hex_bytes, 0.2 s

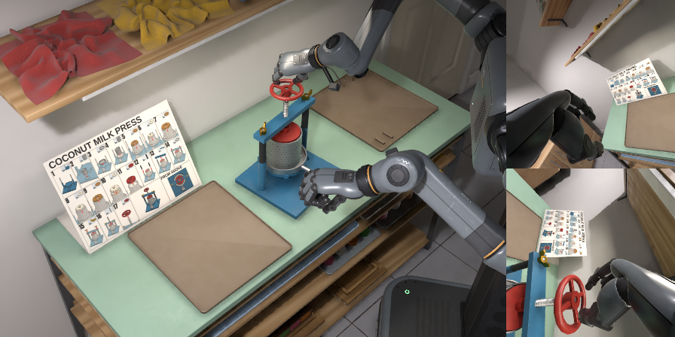R 94 1069 1442, -13 84 53, -99 -13 -3, 20, tips 17 21 124, 26 71 125, 6 44 75, -13 40 67. L 133 1004 910, -33 94 7, 92 34 -20, 24, tips 17 -18 124, 26 -74 125, 6 -44 75, -13 -40 66. Base. Camera 2236, 0 70 71, 100 0 0

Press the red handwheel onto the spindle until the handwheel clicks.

800800800800800800CA9800800800800800800800800800800800800800800800800800800BEC800800800800800800800800800800800800800800800
